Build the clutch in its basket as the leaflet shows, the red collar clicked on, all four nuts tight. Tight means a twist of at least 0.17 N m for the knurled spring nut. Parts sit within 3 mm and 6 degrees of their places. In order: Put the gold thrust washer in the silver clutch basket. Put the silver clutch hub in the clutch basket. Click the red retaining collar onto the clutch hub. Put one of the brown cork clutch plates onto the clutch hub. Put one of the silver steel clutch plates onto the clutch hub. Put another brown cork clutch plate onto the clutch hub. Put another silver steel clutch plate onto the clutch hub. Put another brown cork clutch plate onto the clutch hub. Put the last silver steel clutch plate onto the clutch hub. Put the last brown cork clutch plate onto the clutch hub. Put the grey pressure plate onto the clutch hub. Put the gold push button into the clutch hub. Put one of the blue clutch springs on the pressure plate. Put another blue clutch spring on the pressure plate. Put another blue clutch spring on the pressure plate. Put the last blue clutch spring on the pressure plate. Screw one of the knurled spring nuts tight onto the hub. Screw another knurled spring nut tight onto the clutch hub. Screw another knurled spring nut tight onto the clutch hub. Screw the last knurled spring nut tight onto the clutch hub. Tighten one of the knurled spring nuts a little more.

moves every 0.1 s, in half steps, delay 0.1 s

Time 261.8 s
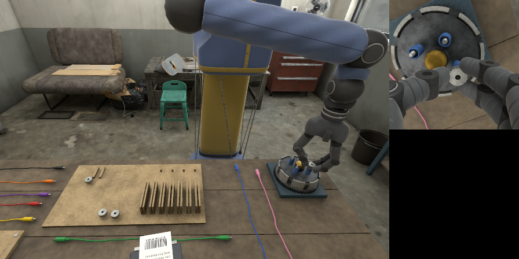C535 R599618372500600500585500447010t500484676i515516678m485517678e496508398

R503498503500586500500i500486494e504498499
R503498503500572500500
R502498501500548500500i500488495m500482493
hold
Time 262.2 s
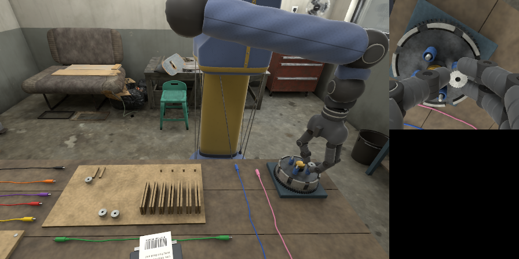C535 R600618373500600500542500409008t500485675i515512677m485519678e497510398

Ri500492497m500480492
hold
Rt500517492i500493497m500481492
R498498499498498501500t500508497i500496499m500491497
R496498499498492501500t500499500i500500499m500500501
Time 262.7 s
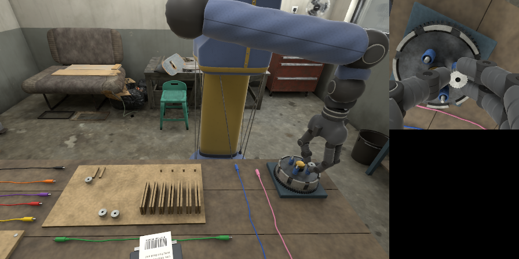C535 R600618373500600500538500407008t500485675i515512677m485519678e497511398

R496496499500480500500t500498500i500502500m500502500
R495498497501466502500t500497500i500503500m500502500
R495498497501446502500t500497500i500503500m500503500e531372508
R495496497500426500500t500494500i500508500m500505499e541332514
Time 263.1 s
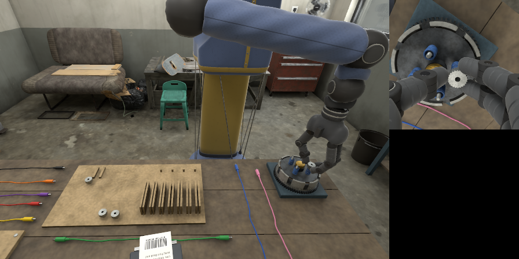C535 R600618373500600500554500416014t500481676i515514677m485522679e497510398

R493492498500406500500t500493500i500511501
R495494497500400500500i500511501m500501499e522434511
R498500499500412500500t500497501m500499500e514478505
R499496496500432500500t500500501i500501501
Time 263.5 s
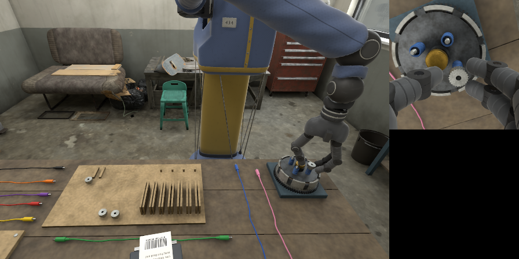C535 R598618372500600500595500468028t500474676i515525678m485525678e503485401

R500498500500456500500i500498500
R502496501498482501500
Rt500499500
R501498504500500500500
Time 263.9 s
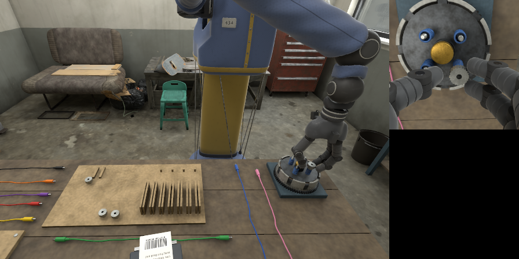C535 R598618372500600500600500495027t500475677i515525678m485524678e504483401

R501498502t500501500
R502498501t500505500i500496500m500496500
R505498503
Rt500505500i500496500m500496500
